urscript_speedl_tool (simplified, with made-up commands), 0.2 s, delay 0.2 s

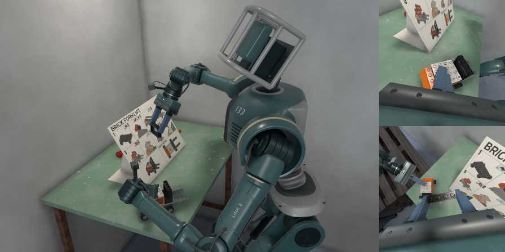R -138 512 1090, -45 85 -28, -54 -1 84, 63. L -168 701 947, 12 57 81, 99 0 -14, 0. Base. Camera 802, -1 43 90, 100 3 0

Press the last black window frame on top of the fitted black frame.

right: speedl(in_tool([-0.025, -0.207, 0.099, -0.15, -0.14, 0.31]), a=5)
right: rq_move(131)
left: speedl(in_tool([0.000, 0.000, 0.000, 0.00, 0.00, 0.00]), a=5)
left: rq_move(255)
set_base([0.000, 0.000, 0.00])
